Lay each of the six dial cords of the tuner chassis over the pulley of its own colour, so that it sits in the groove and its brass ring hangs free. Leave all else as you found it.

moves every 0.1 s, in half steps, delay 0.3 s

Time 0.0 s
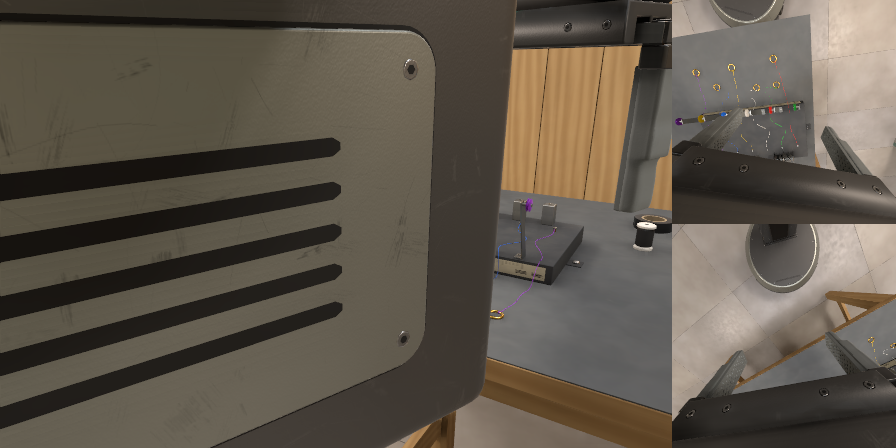C518 R533521330500600500445500584110e543399294 L511522449500600500445500584110e452439449

hold
B495500500
B483500500
B467500500
L491494494 B454500500
B447500500
B448500500
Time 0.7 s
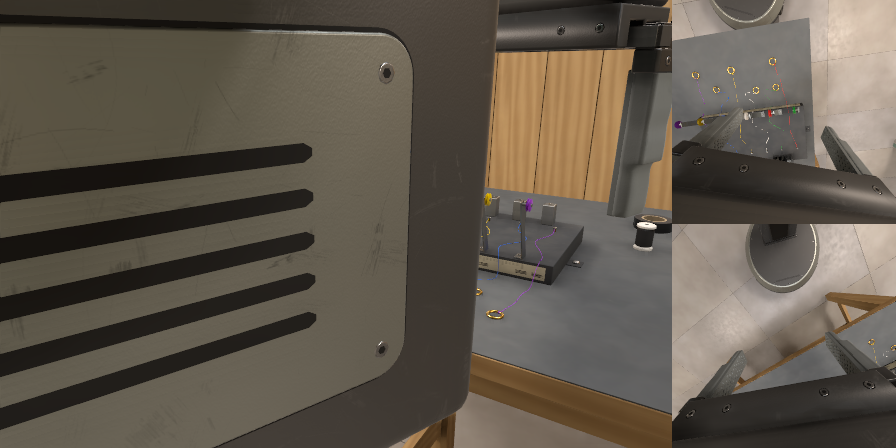C518 R530522328499600500445500584110e541399292 L509523448499600500445500584110e449439447

B453500500
B465500500
B481500500
hold
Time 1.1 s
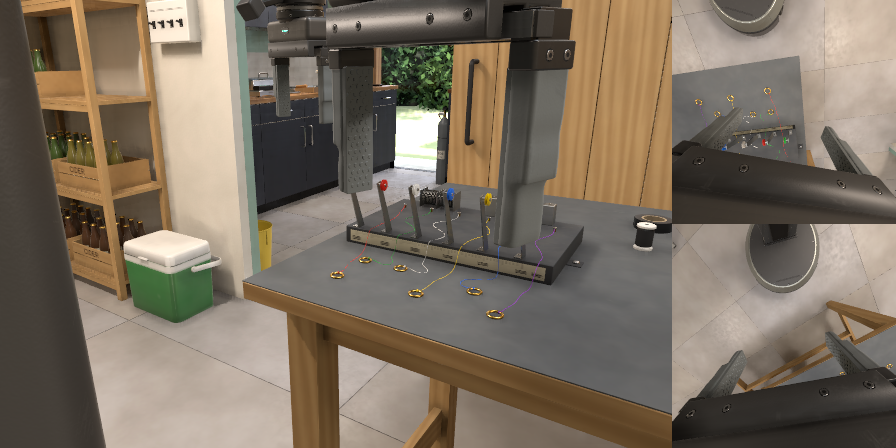C518 R510521315500600500445500584110e524399281 L489521434501600500445500584110e432439436

hold
hold
hold
hold
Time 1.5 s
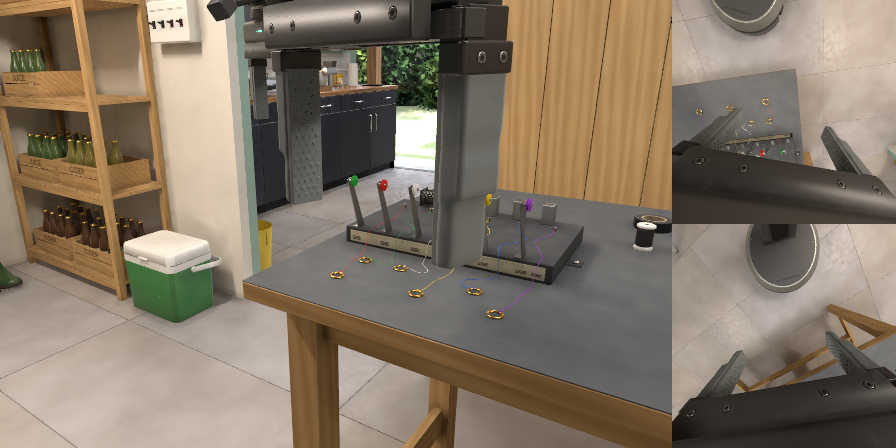C518 R505521312500600500445500584110e516399276 L484522431500600500445500584110e424439431

hold
hold
hold
L508522498500496500491
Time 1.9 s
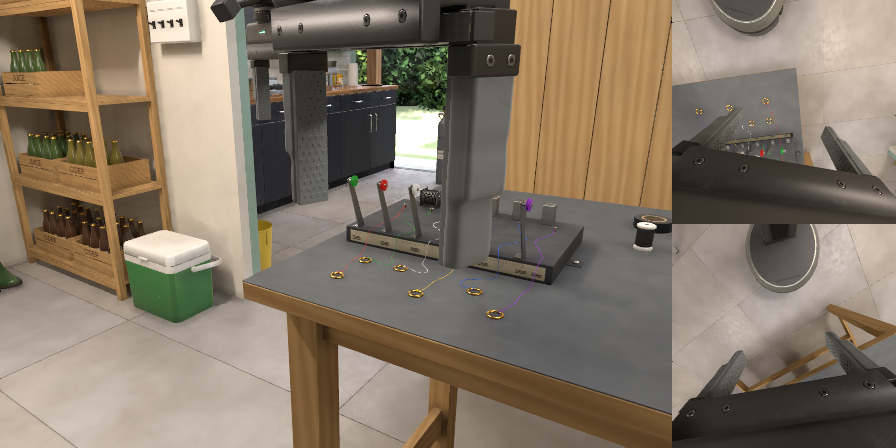C518 R505521312500600500445500584110e516399276 L484522431500600500445500584110e424439431

L514546497500492500473
L523576493500488500500
L533596493500484500465
L537608492500482500500
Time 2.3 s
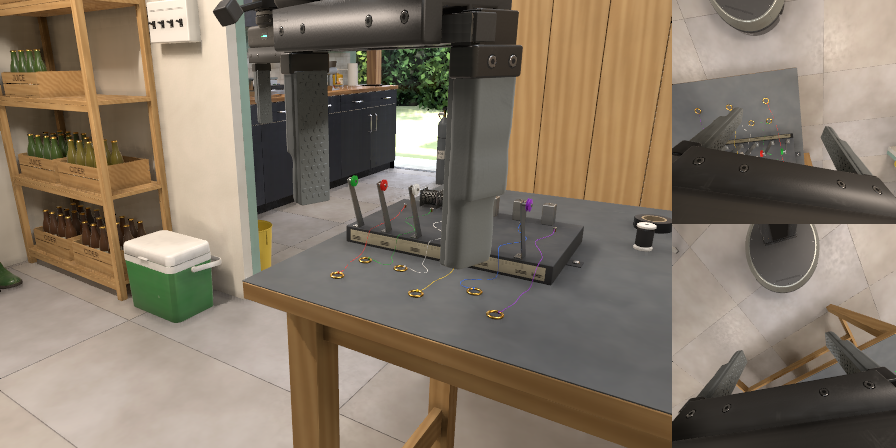C518 R505521312500600500445500584110e516399276 L485524431500600500444500583108e425439431

L540610494500480500477
L537610492500480500500
L535608491502482498484e546582505
L533604491502484498500e538592505
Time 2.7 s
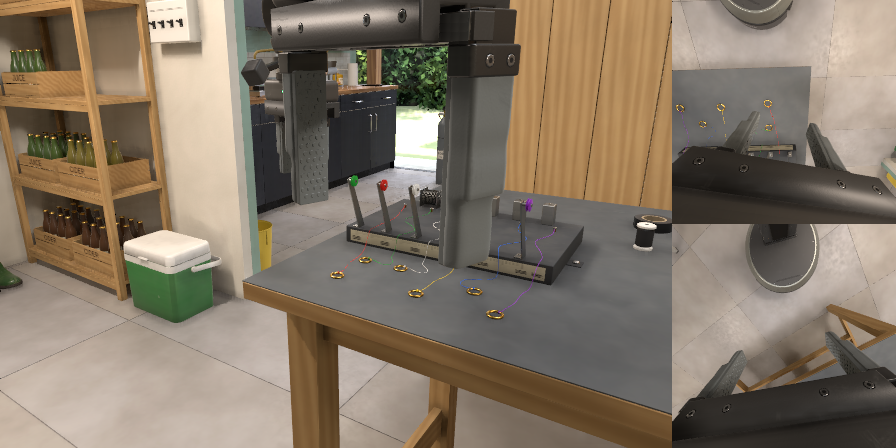C518 R505521312500600500445500584110e516399276 L491543430499600500435500576059e433449433

L531594492500486498500
L525572491500490500500
L518546490
L511520492
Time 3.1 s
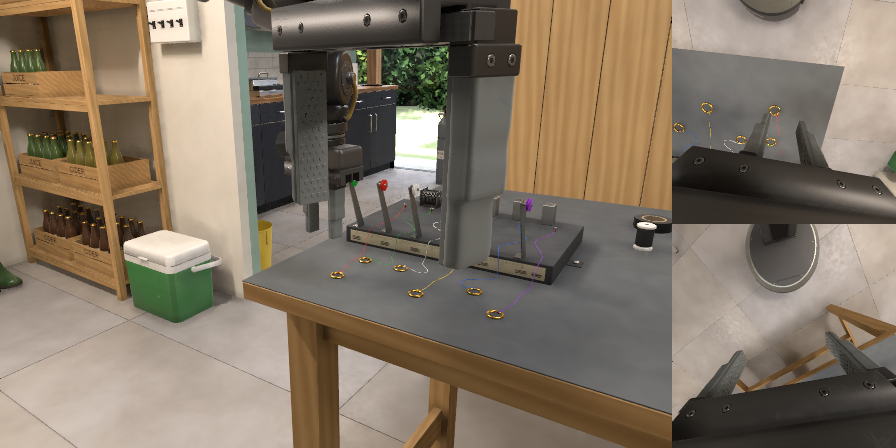C518 R505521312500600500445500584110e516399276 L498564428499600500426500568036e443465434

hold
hold
hold
hold
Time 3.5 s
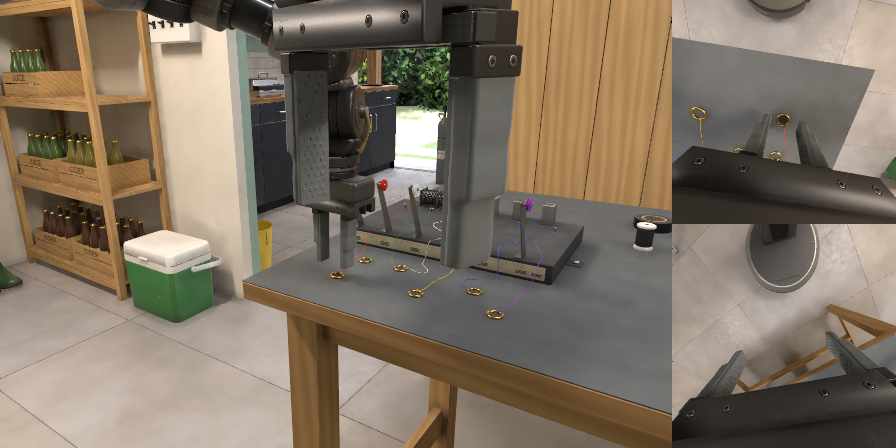C518 R505521312500600500445500584110e516399276 L501573427499600500424499565036e448474433

L500500500
hold
L500508500
L500522502
L500530502
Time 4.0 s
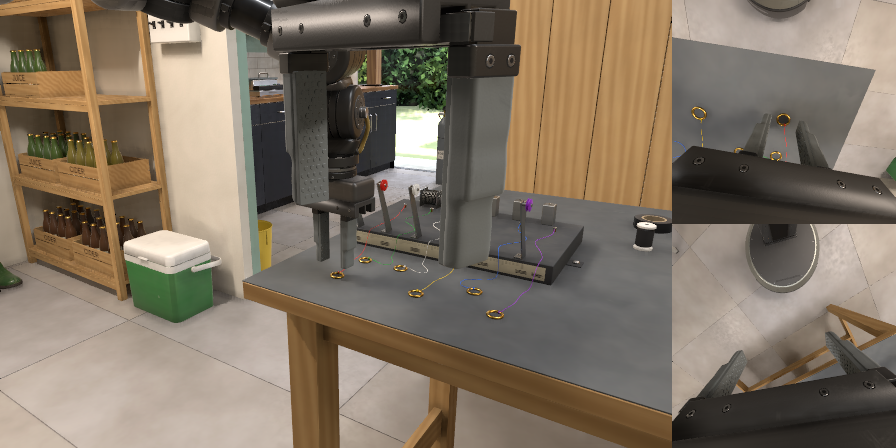C518 R505521312500600500445500584110e516399276 L501573427500600500424500565036e448474433

L500528502
L500518502
hold
L500502500
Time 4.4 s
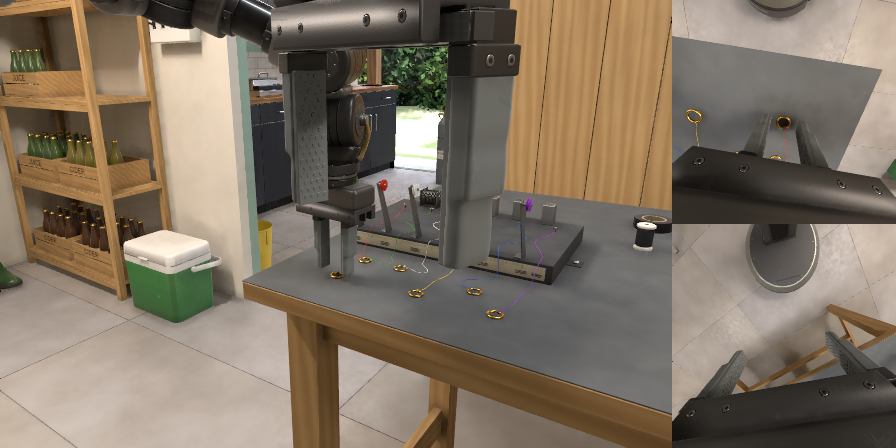C518 R505521312500600500445500584110e516399276 L501576427499600500424500565036e449476433

L500500500500500498479
hold
L500500500500500500500
L500500498
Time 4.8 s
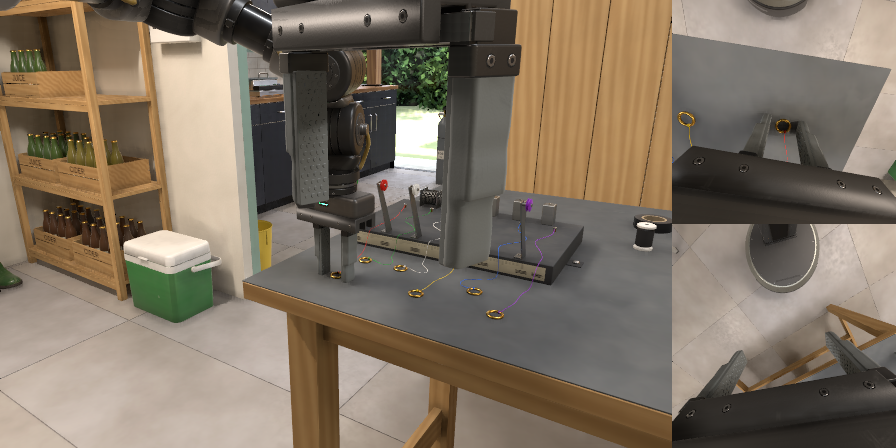C518 R505521312500600500445500584110e516399276 L501578427500600500424500565036e449477433

hold
hold
hold
hold
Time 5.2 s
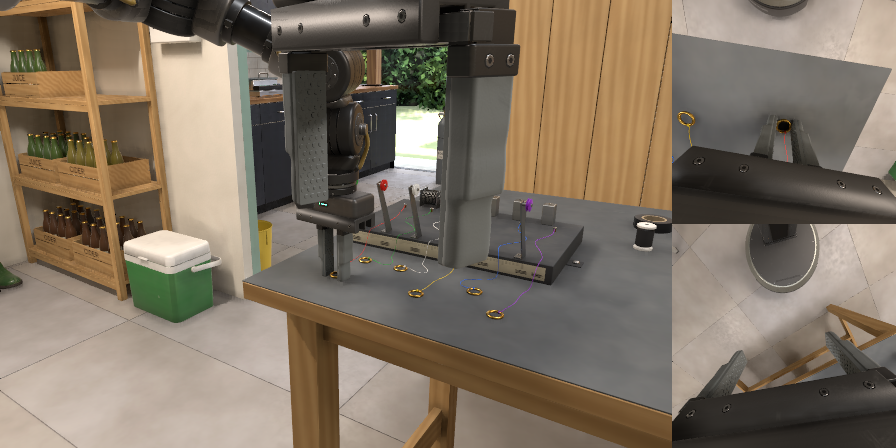C518 R505521312500600500445500584110e516399276 L501578427500600500424500565021e449478433

L500486500
L500466502
L503434504500502500500e490452502
L503410505500506500500
L504392507500506500500
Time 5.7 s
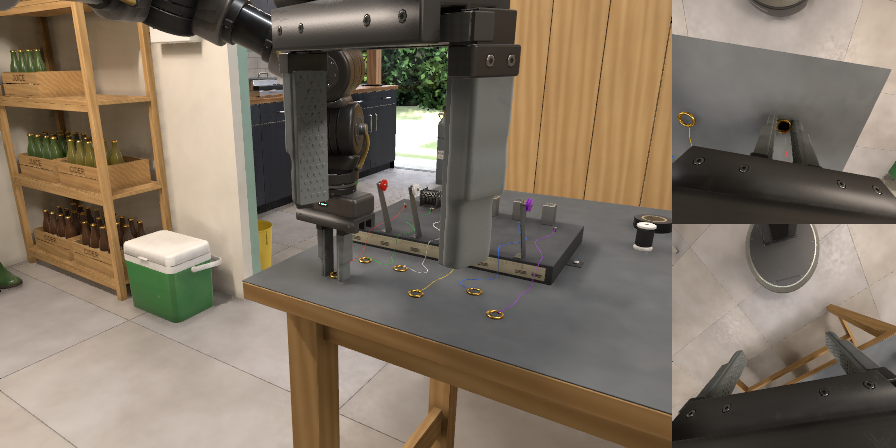C518 R505521312500600500445500584110e516399276 L501577427500600500424500565021e448476433

L506386509500506500500
L508384511500506502500
L509388513500506502500e499428484
L520390518500506502500e508428478
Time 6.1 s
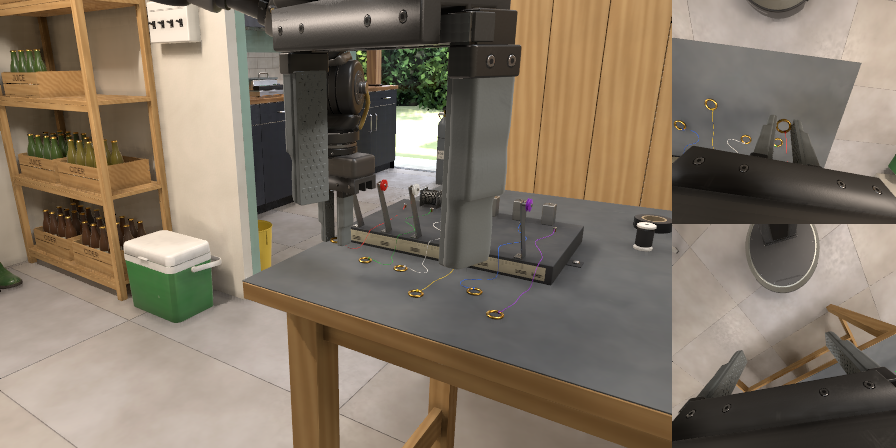C518 R505521312500600500445500584110e516399276 L502562428500600500426500567021e446467433

L531398522500506500500e522424467
L547428511e541446463
L554460495e552474465
L548488484e548494474
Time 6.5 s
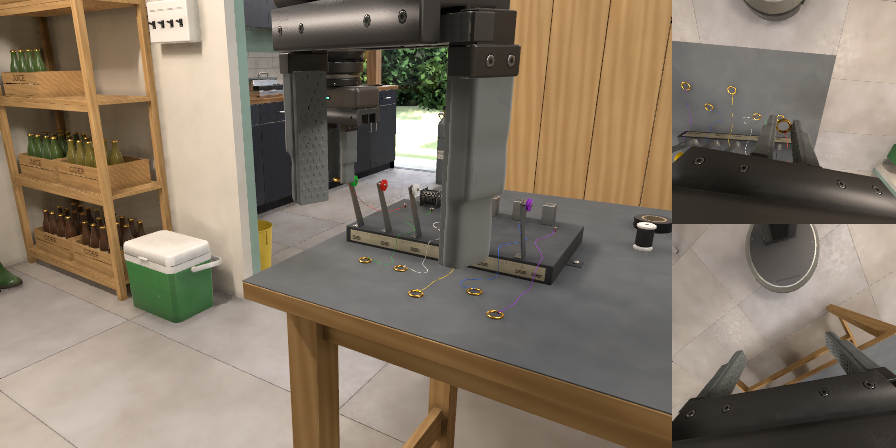C518 R505521312500600500445500584110e516399276 L504540431500600500429500570021e445453431

L532502485
L515504493
L504502497
hold
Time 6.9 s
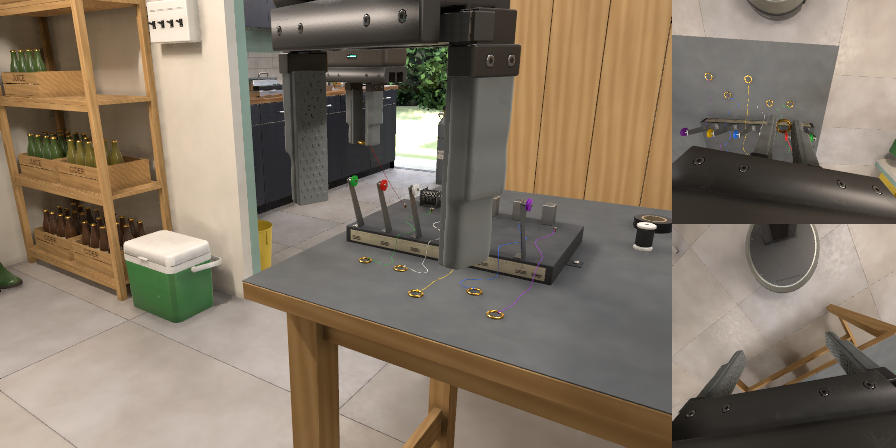C518 R505521312500600500445500584110e516399276 L514530431500600500430500572021e455446423

hold
hold
hold
hold
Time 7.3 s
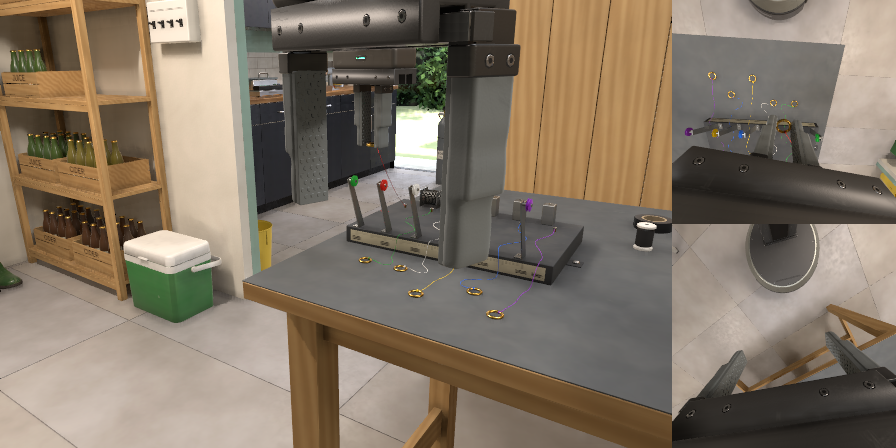C518 R505521312500600500445500584110e516399276 L515530430500600500430500572021e455447423

hold
hold
hold
L498510492
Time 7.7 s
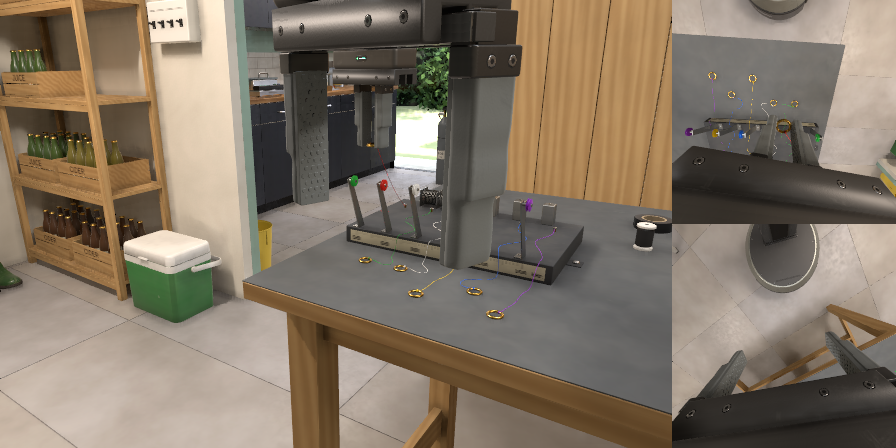C518 R505521312500600500445500584110e516399276 L515530430500600500430500572021e455447423

L495520485
L494530481
L494532483
L492538483502500500500
L491544484504500497500
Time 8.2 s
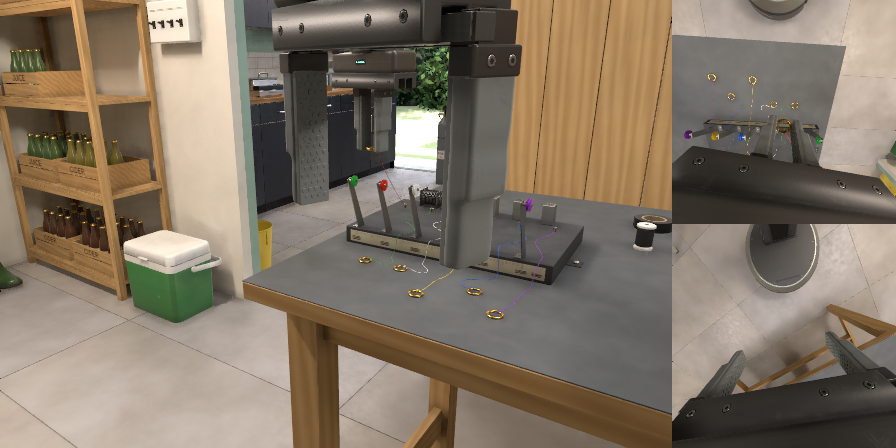C518 R505521312500600500445500584110e516399276 L515532429500600500430500572021e455448424

L488560490509500494500
L484576499512500489500e480534520
L485588515518500486500e478544523
L490590531519500484500e475566528
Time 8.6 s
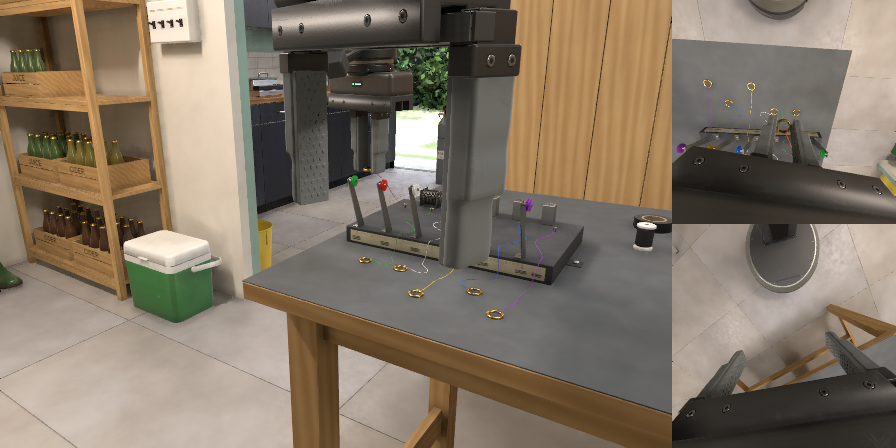C518 R505521312500600500445500584110e516399276 L513539426501600501430499572021e454452426

L503584546521500483500e482578524
L517574556520500486500e491578516
L528556560514500489500e505560505
L534538554509500494500e514540497
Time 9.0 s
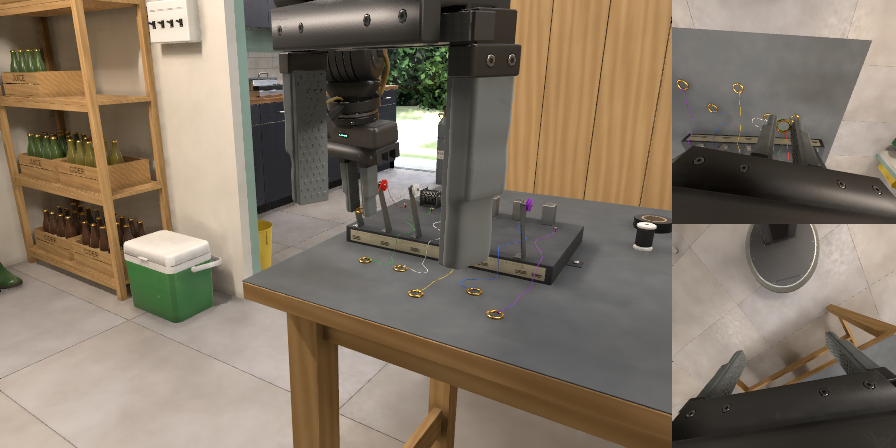C518 R505521312500600500445500584110e516399276 L511555428509599512430497571021e451461430

L529520543
L520510527
L511502514
hold
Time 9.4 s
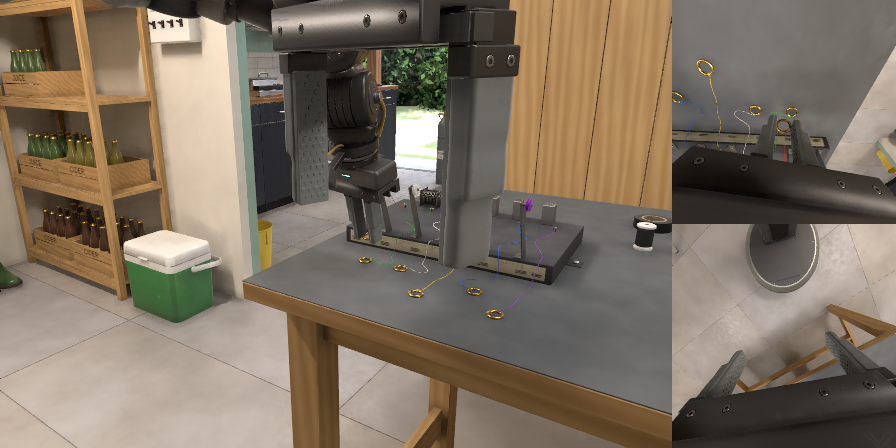C518 R505521312500600500445500584110e516399275 L516568440515596522430495571021e452474431

hold
hold
L500500500500500500515
hold
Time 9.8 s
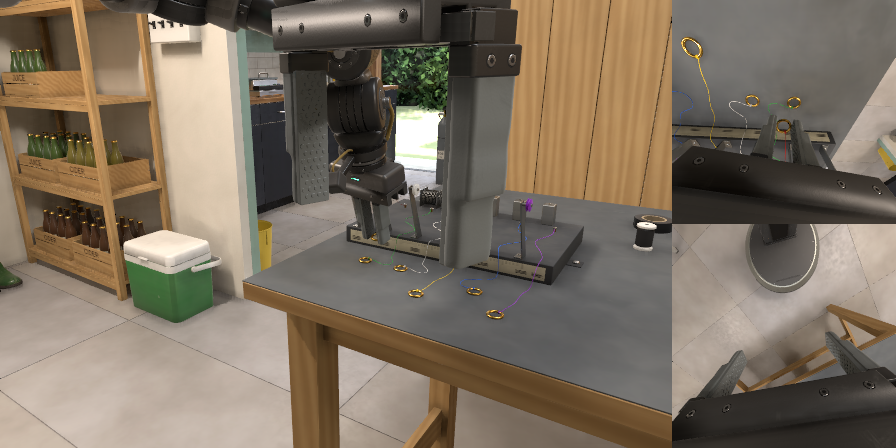C518 R505521312500600500445500584110e516399275 L518569443516596522430495571021e453475431

hold
hold
hold
hold
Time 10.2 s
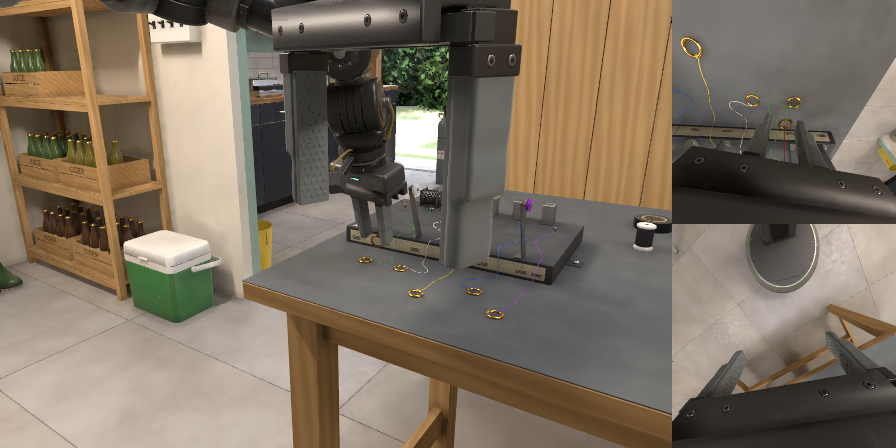C518 R505521312500600500445500584110e516399275 L518569443516596522430495571036e453475431

hold
L486498491498500498500
L472500485495502497500
L473510495493502495500
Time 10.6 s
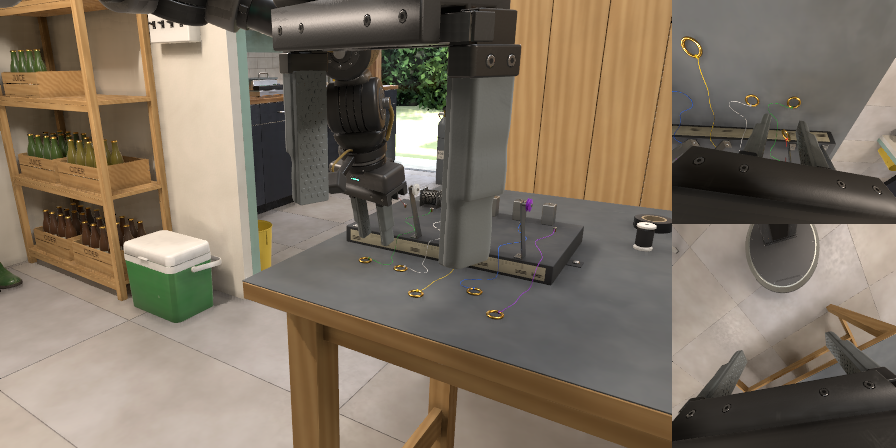C518 R505521312500600500445500584110e516399275 L518569443516596522430495571036e453475431

L484522509
L495520513
hold
hold
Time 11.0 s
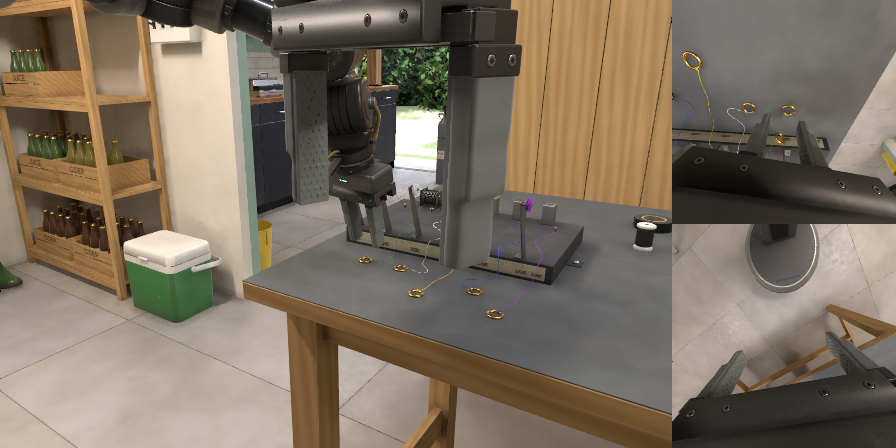C518 R505521312500600500445500584110e516399275 L514570442518597519430499572036e448475433

hold
hold
hold
hold
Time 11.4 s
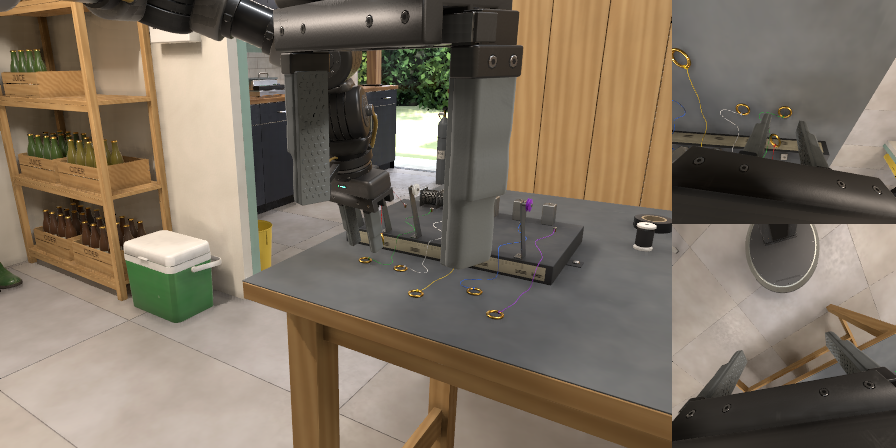C518 R505521312500600500445500584110e516399275 L514572443518597519430499572036e447477434

hold
hold
hold
hold
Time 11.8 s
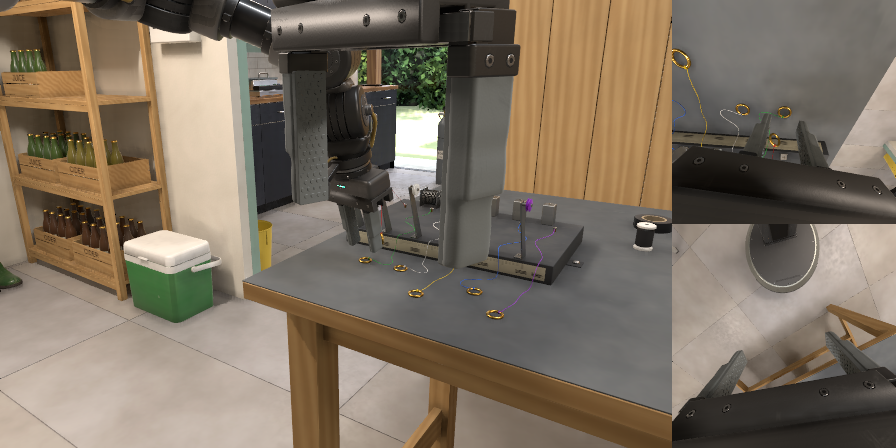C518 R505521312500600500445500584110e516399275 L514572443518597519430499572036e447477434

hold
hold
hold
hold
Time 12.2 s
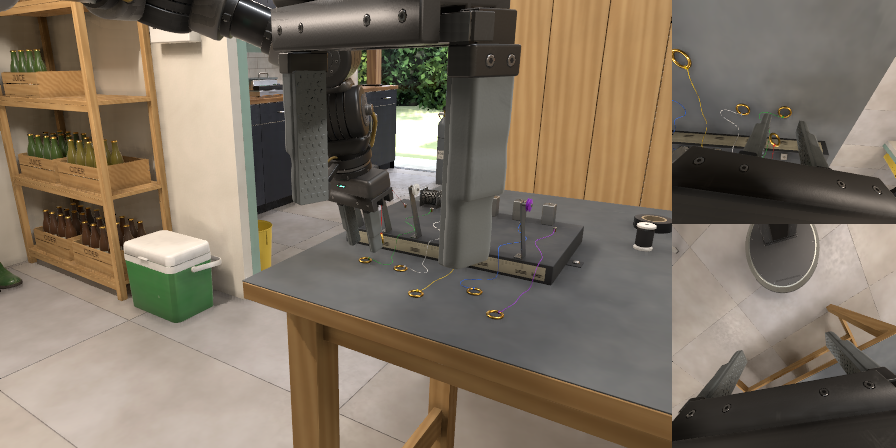C518 R505521312500600500445500584110e516399275 L513572443518597519430499572036e447477434

hold
hold
hold
hold
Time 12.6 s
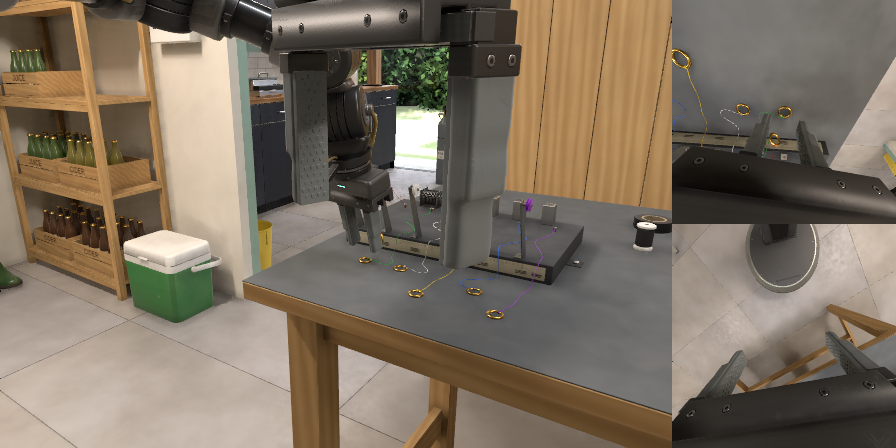C518 R505521312500600500445500584110e516399275 L514572443518597519430499572036e447477434

hold
hold
hold
hold
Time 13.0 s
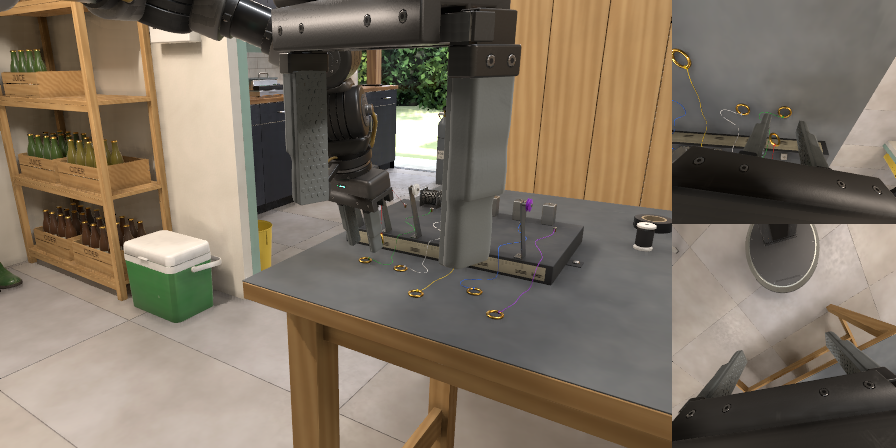C518 R505521312500600500445500584110e516399275 L514572443518597519430499572036e447477434

L502514502
L505528505
L505532505
L505522505500500498500
L502512502
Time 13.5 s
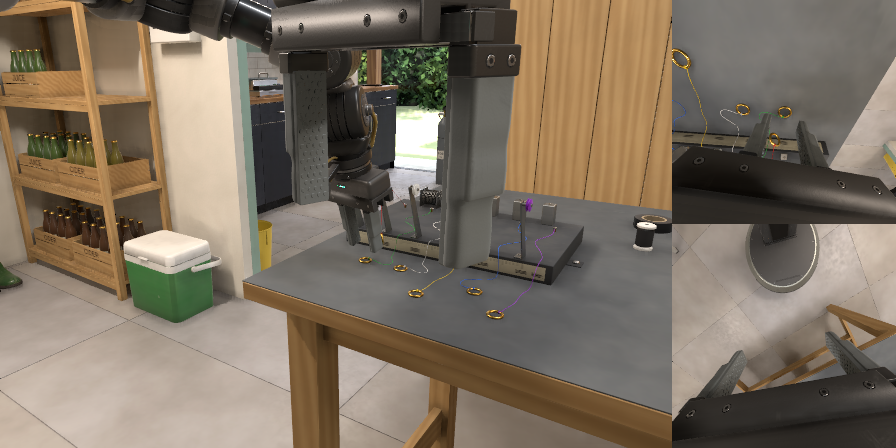C518 R505521312500600500445500584110e516399275 L514573443518597519430499572036e447477434

hold
L502500500500500500500
L502500500500500500479
hold
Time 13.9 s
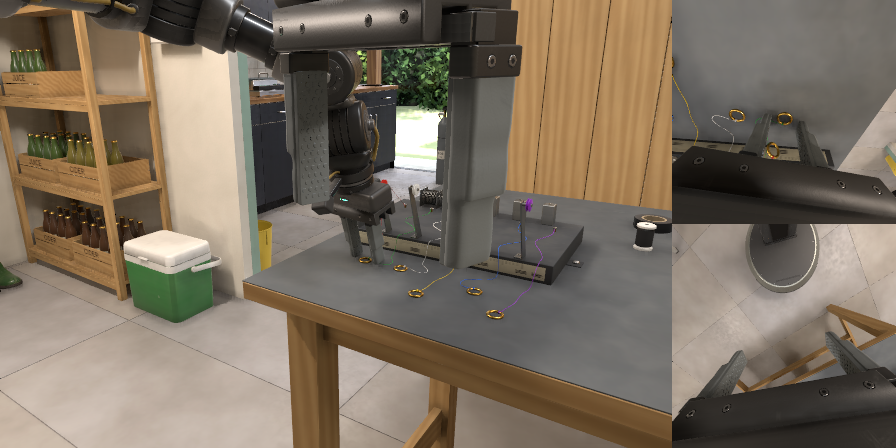C518 R505521312500600500445500584110e516399275 L514578444519597518430500572036e448481433

hold
hold
hold
hold
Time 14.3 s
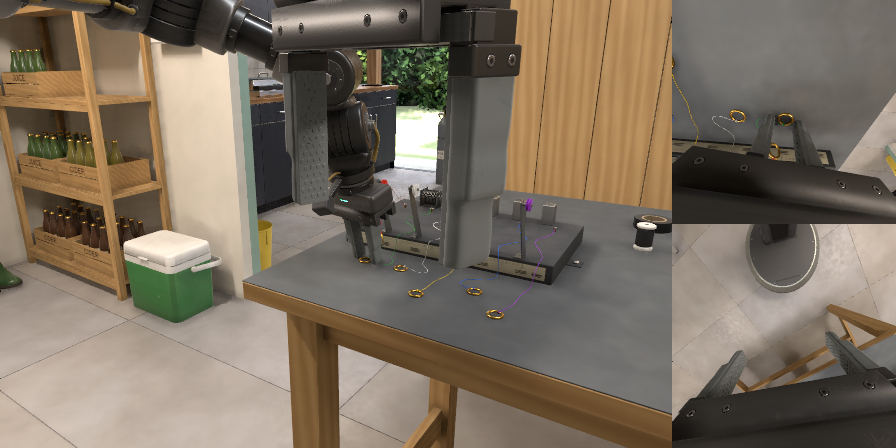C518 R505521312500600500445500584110e516399275 L515578444519597518430500572021e448481433

hold
L499486496
L498466488500502502500
L504440469500504502500e505454497
L510422449503508504500
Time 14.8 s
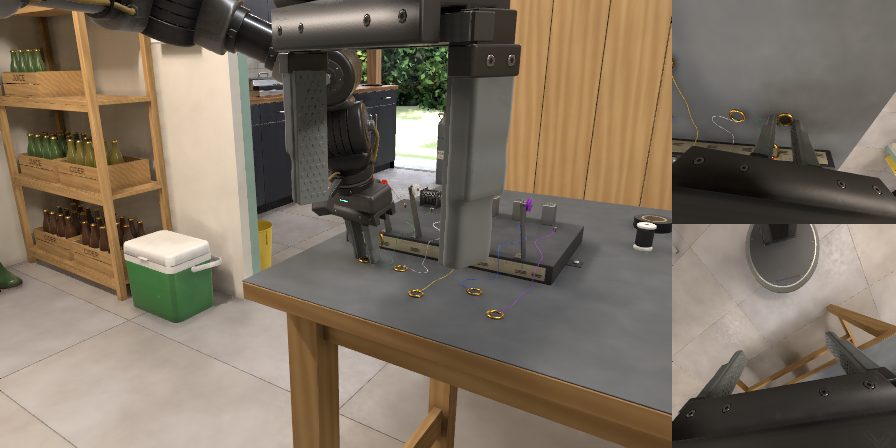C518 R505521312500600500445500584110e516399275 L515578444519597518430500572021e448481433

L510406441503510505500
L503398442503510505500
L494392450503510505500
L488390460503512505500
